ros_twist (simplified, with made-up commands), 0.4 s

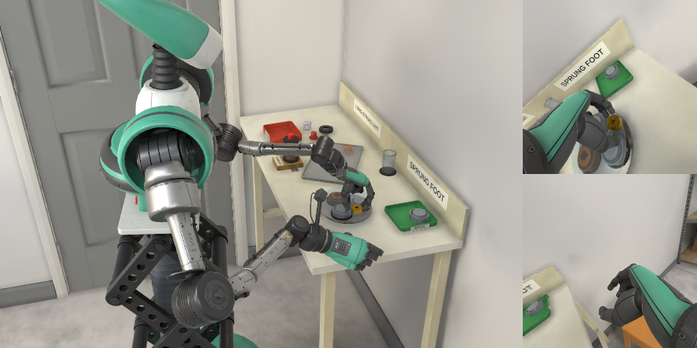R 487 -131 109, 60 54 -60, 70 -71 5, 21, tips 15 22 124, 15 72 125, 6 43 74, -10 40 66, -21 39 60. L 514 146 52, 0 -2 -100, -99 -17 1, 37, tips 15 -22 124, 24 -74 125, 6 -74 125, -10 -40 66, -21 -39 60. Base. Camera 165 -1260 1020, 4 86 -51, 100 -7 -3

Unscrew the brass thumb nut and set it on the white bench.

right_twist: {linear: {x: 0.000, y: 0.000, z: 0.000}, angular: {x: 0.00, y: 0.00, z: 0.00}}
right_gripper: {position: 0.022}
right_thumb: {thumb_x: 0.000, thumb_y: 0.000, thumb_z: 0.000}
right_index: {index_x: 0.000, index_y: 0.000, index_z: 0.000}
right_middle: {middle_x: 0.000, middle_y: 0.000, middle_z: 0.000}
right_ring: {ring_x: 0.000, ring_y: 0.000, ring_z: 0.000}
right_little: {little_x: 0.000, little_y: 0.000, little_z: 0.000}
left_twist: {linear: {x: 0.000, y: -0.001, z: -0.004}, angular: {x: 0.00, y: 0.00, z: 0.00}}
left_gripper: {position: 0.033}
left_thumb: {thumb_x: 0.000, thumb_y: -0.013, thumb_z: 0.000}
left_index: {index_x: 0.000, index_y: 0.013, index_z: 0.000}
left_middle: {middle_x: 0.000, middle_y: 0.013, middle_z: 0.000}
left_ring: {ring_x: 0.000, ring_y: 0.000, ring_z: 0.000}
left_little: {little_x: 0.000, little_y: 0.000, little_z: 0.000}
cmd_vel: {linear: {x: 0.000, y: 0.000}, angular: {z: 0.000}}
